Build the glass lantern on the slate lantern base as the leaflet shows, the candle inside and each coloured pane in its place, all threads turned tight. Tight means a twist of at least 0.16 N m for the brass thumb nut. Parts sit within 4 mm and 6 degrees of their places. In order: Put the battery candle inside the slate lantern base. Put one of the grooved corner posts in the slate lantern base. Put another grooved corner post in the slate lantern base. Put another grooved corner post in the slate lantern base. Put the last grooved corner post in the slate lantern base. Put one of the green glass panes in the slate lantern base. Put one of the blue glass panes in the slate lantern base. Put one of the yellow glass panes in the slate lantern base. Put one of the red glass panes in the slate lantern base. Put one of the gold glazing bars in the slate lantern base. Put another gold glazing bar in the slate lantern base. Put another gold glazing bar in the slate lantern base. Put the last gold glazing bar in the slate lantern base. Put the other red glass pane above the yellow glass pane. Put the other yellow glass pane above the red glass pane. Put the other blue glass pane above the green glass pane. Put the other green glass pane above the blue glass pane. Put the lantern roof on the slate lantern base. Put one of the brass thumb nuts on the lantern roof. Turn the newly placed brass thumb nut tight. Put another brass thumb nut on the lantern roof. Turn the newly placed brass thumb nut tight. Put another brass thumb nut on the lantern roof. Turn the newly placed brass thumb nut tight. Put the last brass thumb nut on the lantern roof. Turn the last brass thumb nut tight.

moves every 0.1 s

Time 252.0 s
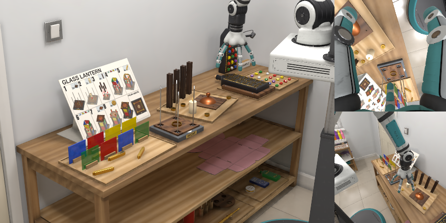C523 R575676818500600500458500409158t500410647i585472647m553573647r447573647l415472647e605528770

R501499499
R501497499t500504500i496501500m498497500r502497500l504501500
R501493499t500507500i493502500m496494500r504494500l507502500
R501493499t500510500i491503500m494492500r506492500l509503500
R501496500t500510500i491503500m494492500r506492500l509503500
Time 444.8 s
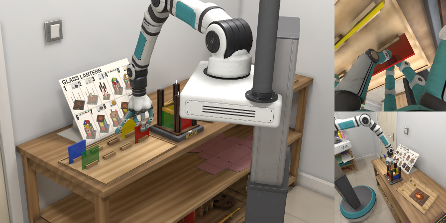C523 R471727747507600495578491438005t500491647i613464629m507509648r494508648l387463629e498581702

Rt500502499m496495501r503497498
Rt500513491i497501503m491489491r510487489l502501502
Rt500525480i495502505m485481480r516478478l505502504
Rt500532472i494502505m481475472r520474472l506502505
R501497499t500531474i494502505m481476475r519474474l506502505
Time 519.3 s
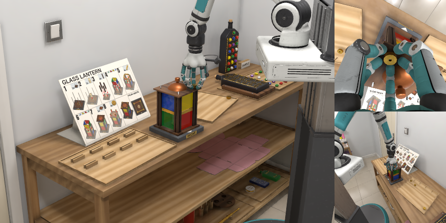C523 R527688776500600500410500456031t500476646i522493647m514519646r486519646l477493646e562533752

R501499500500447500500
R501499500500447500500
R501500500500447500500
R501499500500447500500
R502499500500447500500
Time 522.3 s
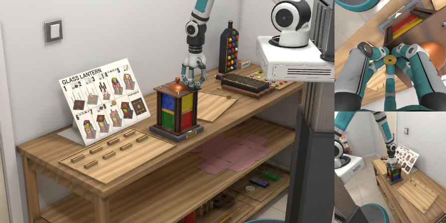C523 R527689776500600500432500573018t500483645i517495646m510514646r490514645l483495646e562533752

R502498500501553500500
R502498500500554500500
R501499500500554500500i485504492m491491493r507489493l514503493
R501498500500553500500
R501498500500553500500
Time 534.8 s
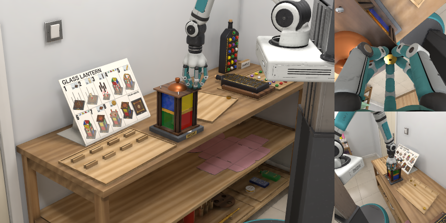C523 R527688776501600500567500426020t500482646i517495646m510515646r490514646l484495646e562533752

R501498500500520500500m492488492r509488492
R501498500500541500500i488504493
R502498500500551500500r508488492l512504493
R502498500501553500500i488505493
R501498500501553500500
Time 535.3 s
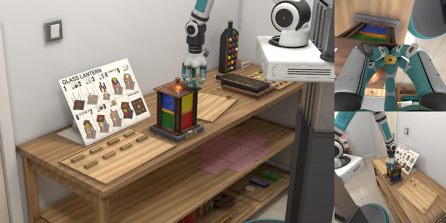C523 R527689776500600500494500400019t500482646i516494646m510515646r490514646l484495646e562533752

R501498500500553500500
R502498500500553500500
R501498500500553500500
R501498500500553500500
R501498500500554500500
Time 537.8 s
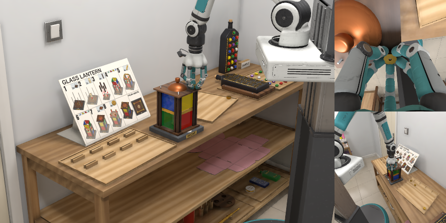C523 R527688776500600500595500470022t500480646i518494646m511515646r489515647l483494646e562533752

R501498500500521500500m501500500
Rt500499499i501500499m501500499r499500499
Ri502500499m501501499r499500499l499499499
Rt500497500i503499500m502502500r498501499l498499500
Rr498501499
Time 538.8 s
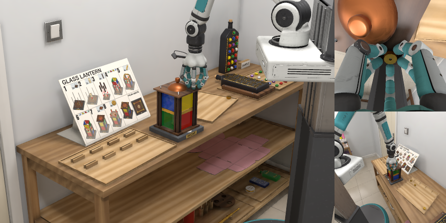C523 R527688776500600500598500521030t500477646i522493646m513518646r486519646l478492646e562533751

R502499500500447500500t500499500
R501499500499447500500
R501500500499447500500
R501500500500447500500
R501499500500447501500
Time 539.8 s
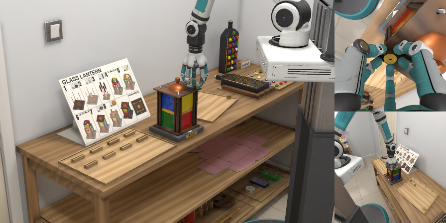C523 R527688776500600500433500575032t500476646i522493647m514519646r486519646l477492646e562533751

R501499500499447500500
R501499500499447500500
R501500500500447500500
R501500499500447500500
R501499499500447500500
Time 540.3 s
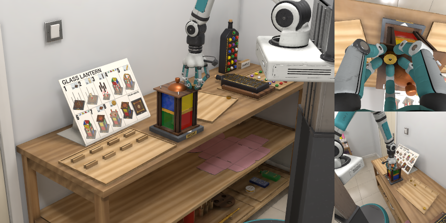C523 R527688776500600500400500495032t500476646i522493647m514519646r486519646l477492646e562533752

R501499500500447500500
R501499500500447500500
R501499500500447500500
R501499500500447500500
R502499500500447501500
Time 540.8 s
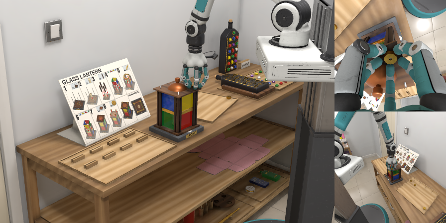C523 R527688776501600500459500409032t500476646i522493647m514519646r486519646l477492646e562533752

R502499500500447501500
R501499500500447500500
R501499499500446500500t500502500i498500500m499498500r501499500l501501500
R501499499500447500500t500504500i495501500m497496500r503497500l504502500
R501499500500452500500t500504500
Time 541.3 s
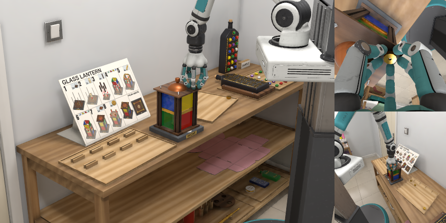C523 R527688776500600500546500411029t500478646i521493647m513518647r487518646l478493646e562533752

R501499500500471500500t500504500i495502500m497496500r503496500l504501500
Rt500504500i496501500m497496500r502496500l504501500
R501499500500499500500i499500499m499499499r501498500l502501500
Rt500504498i493502496m496494496r504495497l506502497
R501500500500505500500t500508495i486505492m492488492r508489492l513504492
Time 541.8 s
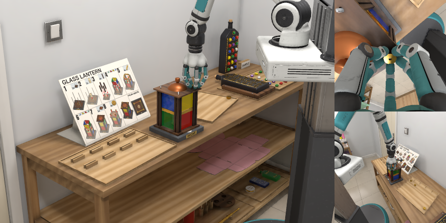C523 R527688776501600500567500425020t500482646i517494646m511515646r490515646l482494646e562533751

R501500500500523500500t500510494i483506490m490486490r510487490l516505490
R501499500500541500500
R501499500500548501500t500510494i483505490m489487490r509487491l515505491
R501499500500550501500t500511493i481506488m487485488r510485489l517506489
R501498500500550500500t500513492i479507486m486484487r511483487l520506487
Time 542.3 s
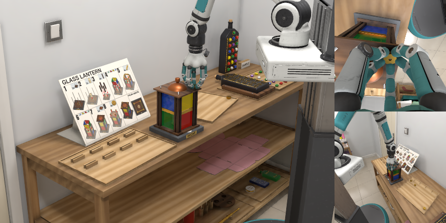C523 R528688776500600500495500400018t500483645i516495646m511513646r490514645l483495645e562533752

R501498500500550499500t500514492i478507486m485483486r512483487l521506487
R501498500500550500500
R501498500501550500500t500513492l520507487
R501498500501550500500
R501498500500550500500
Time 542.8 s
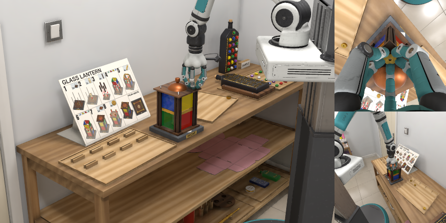C523 R527688776500600500417500445018t500483645i516495646m510513646r490514645l483494645e562533752

R501498500500550500500
R501498500500550500500
R501498500500549500500
R501498500500550500500
R501498500500550500500
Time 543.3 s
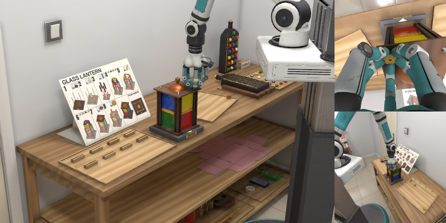C523 R527689776500600500406500534018t500483645i516495646m510513646r490514645l483494645e562533752

R501498500500550500500
R501498500500550500500
R501498500500550500500
R501498500501550500500
R502498500501550500500t500511494i482505489m486487489r510485489l517507489
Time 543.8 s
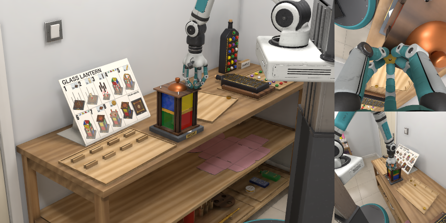C523 R527689776500600500472500596018t500483645i516495646m511513646r491514645l483494645e562533752

R502498500500550500500t500509495i484505491m487489491r508487491l515506491
R501498500500545500500i485505492m487490492r507488492l514505492
R501498500500527500500t500510494i483506490m486488490r508485490l516505490
Rt500512493i481508488m484486488r509483489l519505489
R501498500500502500500t500511494i483507489m485488489r508485490l516504490
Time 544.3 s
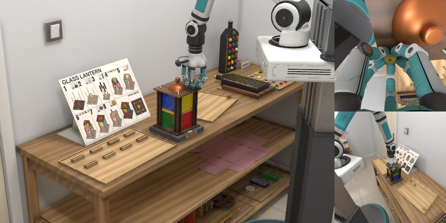C523 R527688776500600500523500597018t500483645i516494646m511513646r491514645l483495645e562533752

Rt500512493i481508488m484487488r509483489l518505489
Rt500514492i479509486m482485486r510481487l520505487
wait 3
R501497500
hold
hold
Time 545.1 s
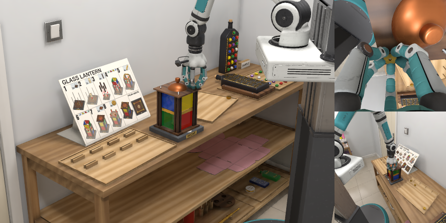C523 R527688776500600500523500597018t500483645i515494646m511513646r491514645l483495645e562533752

R501497500500520500500i480510486m481486486r509481487l521505487
R501497500500539500500
R501497500500546500500
R501497500500547500500
R501497500500548500500
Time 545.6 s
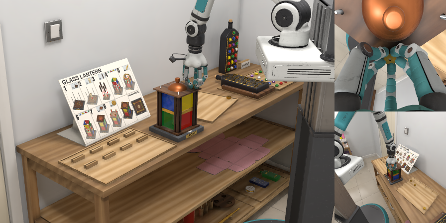C523 R527688776500600500581500558018t500483645i514492645m509514646r493515645l483497645e562533752

R501497500500545500500i481512487r507479487l521502487
R501497499500528500500i484515487m485486487l523498487
Ri486518488m484487487r503476487l524495487
R501497499500502500500i486519488m483487487r502476487l524494487
Ri487520487r501475486l524493486
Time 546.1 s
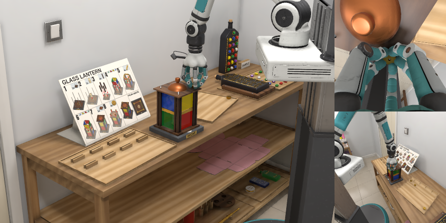C523 R527688777500600500596500529017t500483645i512490645m509512645r495516645l482498645e562533752

R501497499500504500500
R501497499501520500500i486521487r500474486l524493486
R501497499501534500500
R501497499500527500500i486522487r499474486
hold
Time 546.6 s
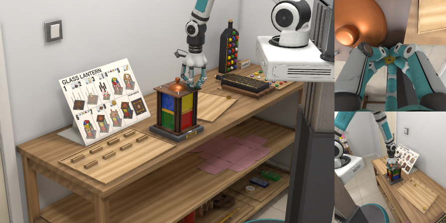C523 R528688777500600500600500495017t500483645i514492645m509513645r494516645l482495645e562533752

hold
hold
Rt500507496i491510494m491493494r501486493l513500494
R501496498t500499500i499500500m500499500r501500500l500501500
Ri501500500m500501500r499500500l499500500
R501496499r499500500
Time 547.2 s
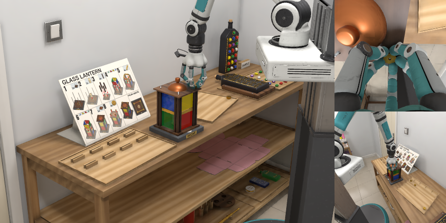C523 R527688776500600500600500494021t500481645i515491646m511514646r494518646l481496646e562533751

R501496499t500499500i501501499m499501499
R501496499m500500499r499500499l499499500
R501497499t500497500i503500499m502502499r497502499l497498500
Rt500498500l498499500
Rt500498500i504500500m502503500
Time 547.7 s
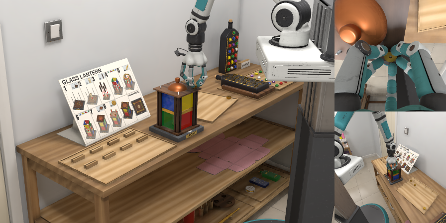C523 R527687776500600500600500494025t500479645i518491645m512516645r491519645l479494646e563532751

Rt500498500i504500501m502503501r496501501l499499500
Rt500498501i504501502r496500502l499499501
Rt500498501i503501501m501502501
R501500500m501502501r498500501l499499501
hold
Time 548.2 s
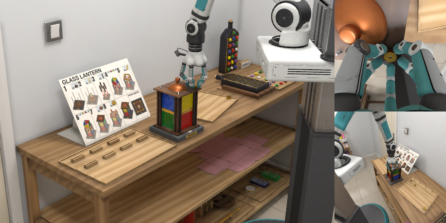C523 R527687776500600500600500494031t500477646i522492646m514519646r487520647l478493647e563532751

Rt500499500i501500500r499500500
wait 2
R502490500
R501482500
R501481502
R500486506t500499500i501500500m501501500r499500500l499500500
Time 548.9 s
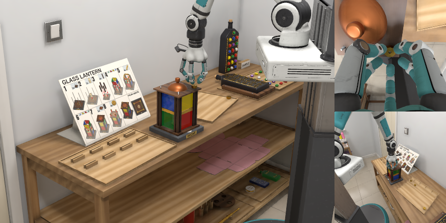C523 R528681777500600500600500494032t500476646i523492647m514519646r486520647l478493647e566529749

R499494517
R497501528
R496507540
R495511548
R495515552
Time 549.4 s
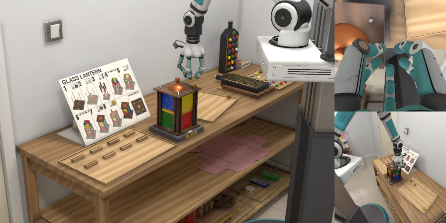C523 R525683794500600500600500494034t500475646i524492647m515520647r485520647l477493647e565534758

R495518552
R495521551
R495523550
R496526548
R496530546
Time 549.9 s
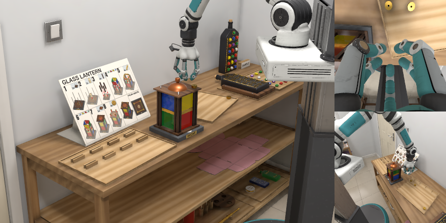C523 R521695821501600499600499494034t500475646i524492647m515520647r485520647l477493647e562552774

R496534542501501501500
R496538538
R496543533
R497546526
R499544517
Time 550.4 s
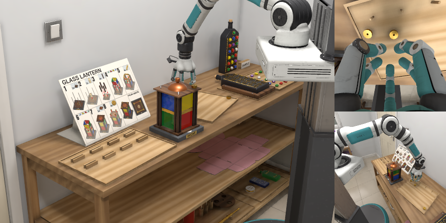C523 R519717841500600499600499493034t500475646i524492647m515520647r485520647l477493647e560580786

R500538509
R500527504
R500517501
R500508499
hold
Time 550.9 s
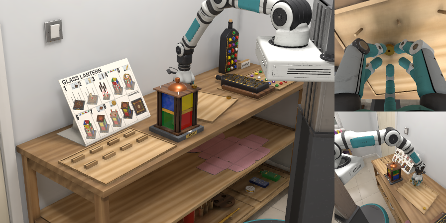C523 R518731844500600500600500493034t500475646i524492647m515520647r485520647l477493647e559594788

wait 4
R500498499
hold
hold
hold
R501507498
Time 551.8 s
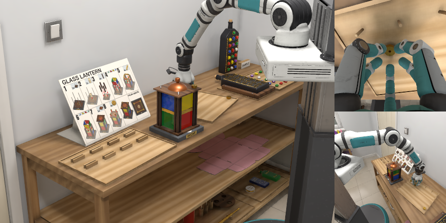C523 R518731844500600500600500493034t500475646i524492647m515520647r485520647l477493647e559594788

R501515498t500501500i498501500m499499500r501499500l502500500
R501517498t500505500i495502500m497496500r503496500l505501500
R501513499t500504500
R501507499t500504500i495502500m497496500r503496500l505502500
Rt500504500i495502500m497496500r504496500l505502500
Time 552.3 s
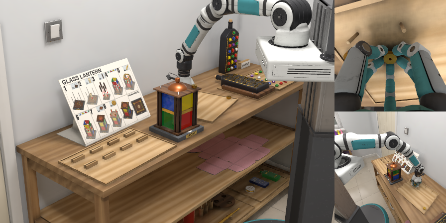C523 R518738844500600500600500493024t500480646i519494647m512516647r488516647l482494647e559601788

R501499499t500504500i496501500m497496500
Rt500500499i498500499m499499499r501498499l502501499
Rt500503498i494502496m496495496r503495496l507502496
Rt500506497i489503494m494491494r506491494l511504494
Rt500508496i488504493m493490493r507490493l513504492
Rm493491494r506491494l512504493
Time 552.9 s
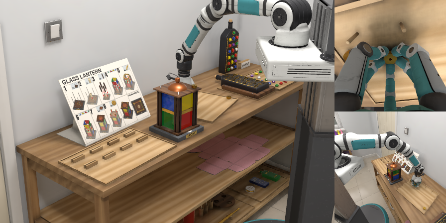C523 R518739844500600500600500493019t500481646i517494646m511515646r490513646l484494647e559601788

R501497499
R501489499m494491495
R500480499500498500500
R498471496500491500500
R497468491500482500500
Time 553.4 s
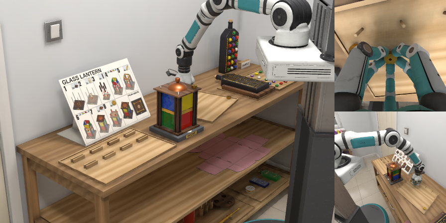C523 R518731843500600500600500499019t500482646i517495646m510515646r490513646l484494646e559593788

R496467487500471500500
R495469484500463500500
R494471483500460500500
R493473482500460500500
R493474482500459499500
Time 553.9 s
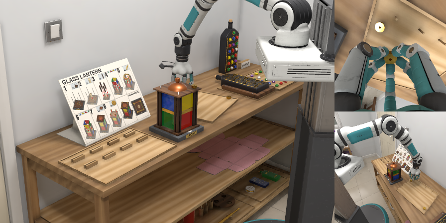C523 R515716835500600501580500560019t500482646i517495646m510515646r490513646l484494646e557576783

R494475482500459499500
R494476482499459500500
R494477483499460500500
R493478483500460500500
R493478482500459500500m495490494r505492495l511505493
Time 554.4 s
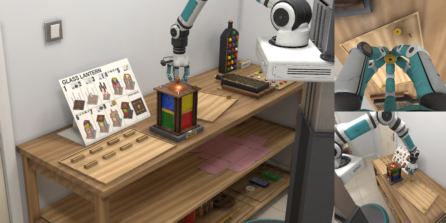C523 R511703826500600501516499599019t500482646i517495646m510515646r490513646l484494646e556563776

R494478482499459500500
R494479482499459500500
R494480482500459500500
R493480482500460500500
R493480482500460499500
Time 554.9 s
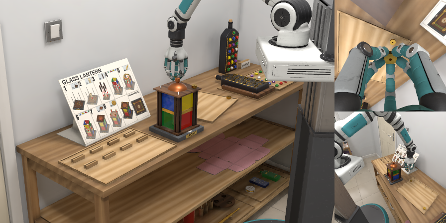C523 R508694817500600500449499586019t500482646i517495646m511514646r490514646l484495646e556553769

R494481483500459499500
R494481482500459500500
R494482482499460500500
R494482482500459500500
R494483483500459500500
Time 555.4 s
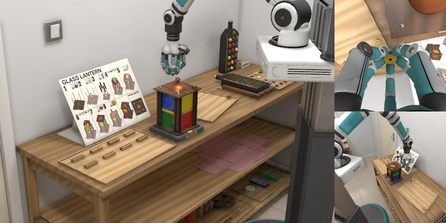C523 R503683807500600500402500519019t500482646i517495646m511514646r490514646l484495646e556545762

R494483483500460500500
R494484483499460500500i488504493l511504494
R494485482499459500500
R494485482500459500500
R494486483500459500500
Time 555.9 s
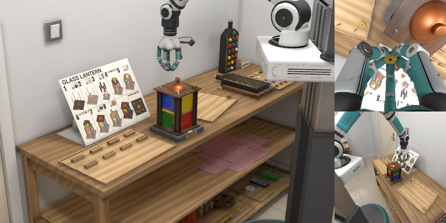C523 R500675798500600500416500446019t500482646i517495646m511514646r490514646l484495646e557539756

R493487483500459500500
R494488482500460500500
R494488482500460500500
R494490483500459500500
R494492483500459500500
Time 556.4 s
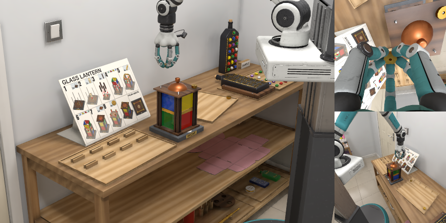C523 R496669788500600500477500403019t500482646i517495646m511514646r490514646l484495646e558535749

R494494483500460500500
R494495483499460500500m494491494r504491495
R494499483499459500500
R494504483500459500500
R494512484500462500500
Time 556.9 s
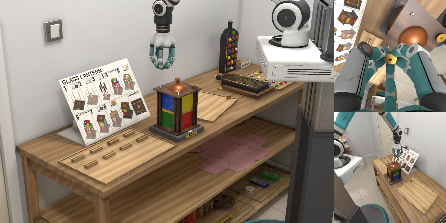C523 R492668779500600500551500414019t500482646i517495646m511514646r490513646l484494646e556534745

R495520486500466500500
R497526490500477501500
R499526495500489501500
R501521499
R501515500500499500500
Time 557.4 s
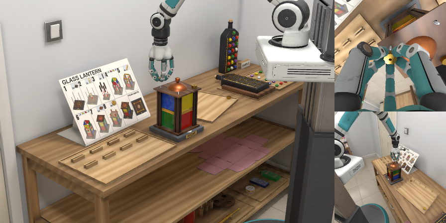C523 R491681775500600500578500438019t500482646i517495646m511514646r490513646l484494646e550541746

R501507500
hold
hold
hold
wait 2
R502500501
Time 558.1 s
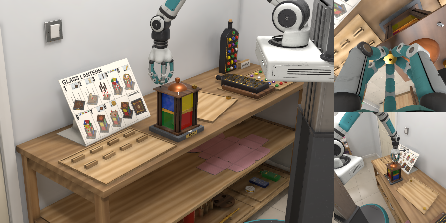C523 R491683775500600500579500438019t500482646i517495646m511514646r490513646l484494646e549542746

hold
R501499500
Rt501507496i487503493m495490495r505492496l510505495
hold
R501500500
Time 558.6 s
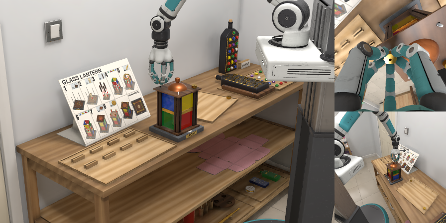C523 R491683775500600500579500438019t500482645i517495646m511514646r490514646l483495646e549542746

R502501499500499501500
R502502499
R502503499
R501505500
R501505500
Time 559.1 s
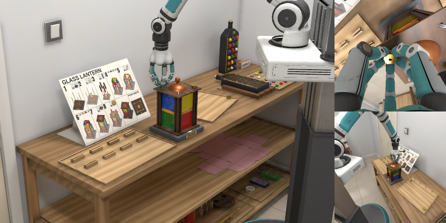C523 R491686774500600500579500439019t500482645i517495646m511514646r490514646l483495646e549543747

R501504500
R501505500
R501505500
R501504500i488504494r505491495l511504494
hold
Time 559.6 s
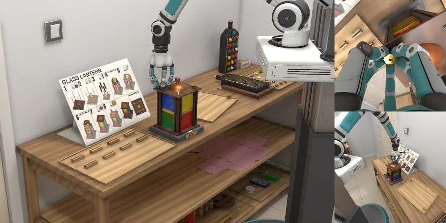C523 R491688775500600500579500439019t500482645i517495646m511514646r490513646l484495646e547545747

R501499500
hold
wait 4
R502499500500522500500
R502500500500544500500
R502500500500552500500
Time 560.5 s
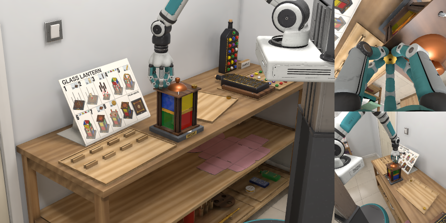C523 R491688775500600500556500417019t500482645i517494646m511514646r490513646l483495646e547545747

R502500500500553500500m494491495
R502500500500554500500
R502500500500553500500
R502500500500553500500
R502500500500553500500
